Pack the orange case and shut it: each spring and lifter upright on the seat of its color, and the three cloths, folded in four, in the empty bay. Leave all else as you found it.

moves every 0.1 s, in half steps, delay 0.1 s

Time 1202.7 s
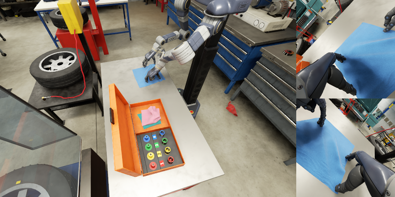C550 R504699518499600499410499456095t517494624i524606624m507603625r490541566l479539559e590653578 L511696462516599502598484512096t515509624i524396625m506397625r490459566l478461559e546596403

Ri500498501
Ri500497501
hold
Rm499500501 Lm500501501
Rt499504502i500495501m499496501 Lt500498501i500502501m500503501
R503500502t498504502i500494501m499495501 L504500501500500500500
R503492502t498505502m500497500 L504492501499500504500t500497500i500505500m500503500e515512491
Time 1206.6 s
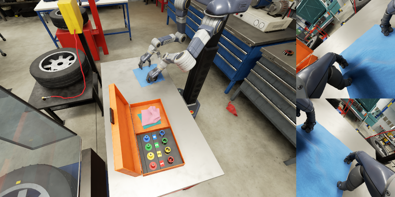C550 R493698509499600499409499459067t515505624i523587625m506587625r490541566l478539560e580656568 L509698461499600499595501531043t515482624i523424626m506424626r491460563l478460556e551609403

Rt500501501 Lt501505500r500500502
Rm501501501 Lt501504500l500500502
R503508502t500503500i500499500m500498501 L502504501t500501500i500501500m500501500r500499501l501501502
Rt500509500i500496500m500496500r500500499
R503508502t501519499i500491500m500491499r500500497l501500497 L502506501t500496500m500502500
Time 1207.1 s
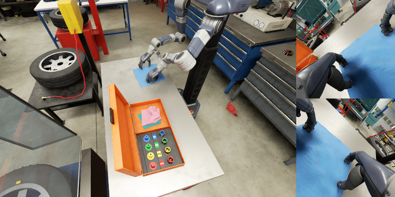C550 R493698509499600499409499459066t515505625i523587625m506587625r490541566l478539560e579656567 L509698461499600499595501531051t515487624i523421625m506421625r491461565l478460559e551609403

Rt502528497i499487499m500487498 Lt501489499i500504500m500504499r499500498l500500498
Rt502523497i499489499m500489498r500500497 Lt501482498i500507499m500507498r499500497
Rt501512498i500491499m500491499r500500497l501501497 Lt502476496i499511499m500510498l501500497
Ri500494500m500494500l500500498 Lt502484498r500500497l501500497
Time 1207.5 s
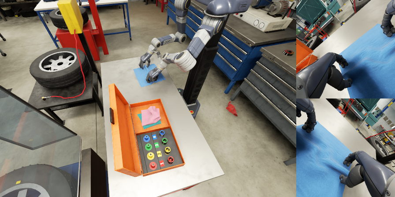C550 R494699509499600499409499459031t516529623i523575625m506575624r490540563l479539557e579657567 L509699461499600500595501531039t515479623i523425625m506425624r490460564l479461558e551609403

R505504504502500501500t499496501i501498500m500499501r500500499l500500499 Lt501495500m500505500r500500497
Rt499488502i501505501m500506502r500500502l500500502 Lt500503501i500503500l500500498
Rt499483503i501510501m500511502l500499504 L504504501t499505502m500501501r500499497l500500498
Rt499482502i500511501m500510501 Lt499505501i501500501l500499498
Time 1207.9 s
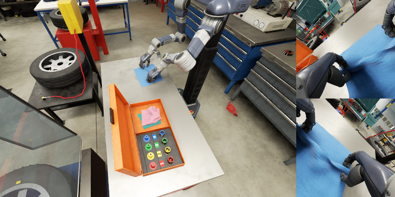C550 R493699509498600499409498459028t516529622i523571625m506572624r490540562l479540556e580656568 L509699461498600499595502531017t516465622i523433624m506433623r490460561l479461555e551609403

Rt500484501i500508500m500508500r500500502 Lt499505501m500500501
Rt500486500i500503500m500503500r500500502 L503506500r500499500
Rt500489500r500500502l501500501 Lt500504502r500499502l500500501
R503508502t500497500i500497500m500497500 L504506501r500500502
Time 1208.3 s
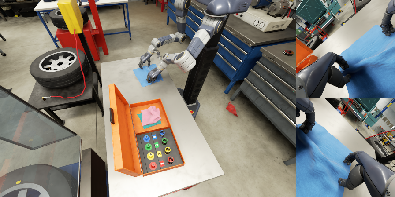C550 R493698509498600500409498459055t515512624i524582625m506582625r490540565l478539559e580656568 L509699461498600500595502531020t515469623i523434624m506434624r490459559l479460553e551609403

Rt501510500 Lt500505502i500497501m500498501l500500502
Rt501521498i499493499m500494499r500500498l500501498 Lt499509501i500494501m500495501r500501503l501501504
Rt502530496i499490499m500491498r500500497l501500497 L502504501t499512501i500492501m500493501r500501505
Rt502526495i499490499m500490498 Lt500512501i501492500m500493500l500501504
